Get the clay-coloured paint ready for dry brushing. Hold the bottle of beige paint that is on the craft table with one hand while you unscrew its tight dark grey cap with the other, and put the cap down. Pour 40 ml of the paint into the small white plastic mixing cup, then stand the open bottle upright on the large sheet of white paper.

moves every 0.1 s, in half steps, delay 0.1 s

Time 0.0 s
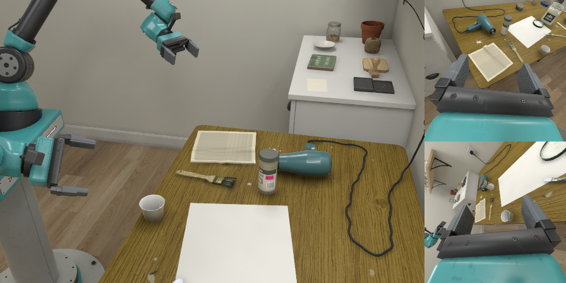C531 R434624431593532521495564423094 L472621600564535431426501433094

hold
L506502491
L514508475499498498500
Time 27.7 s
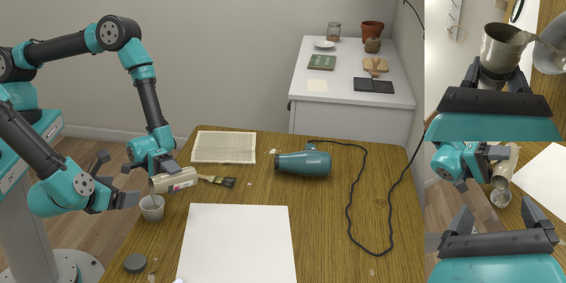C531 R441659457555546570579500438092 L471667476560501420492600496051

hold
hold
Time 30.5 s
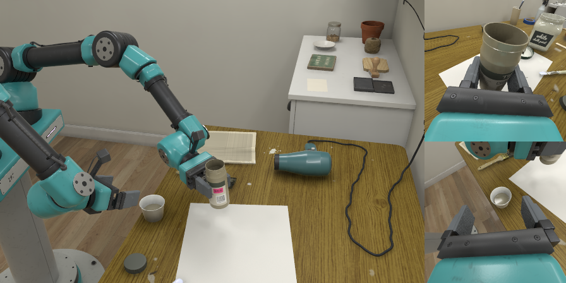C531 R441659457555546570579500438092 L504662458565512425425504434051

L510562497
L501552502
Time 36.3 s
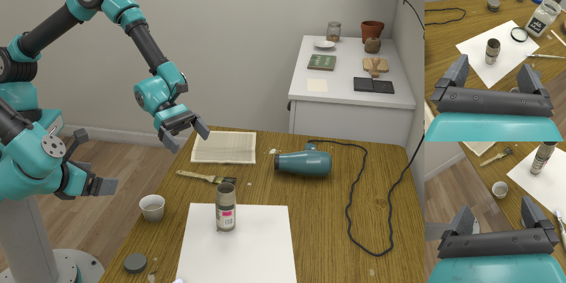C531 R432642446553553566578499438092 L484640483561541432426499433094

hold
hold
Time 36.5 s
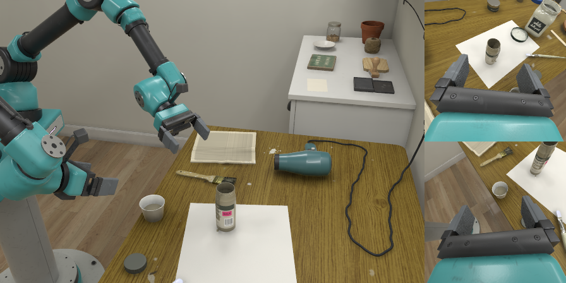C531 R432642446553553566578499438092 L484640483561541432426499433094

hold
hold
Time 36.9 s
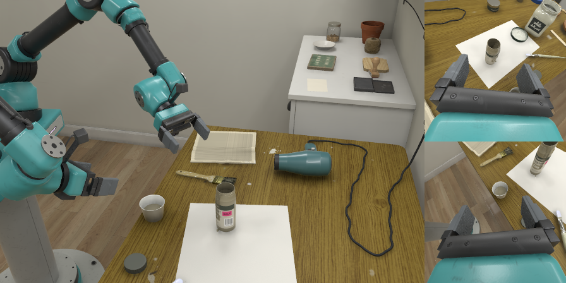C531 R432642446553553566578499438092 L484640483561541432426499433094

done
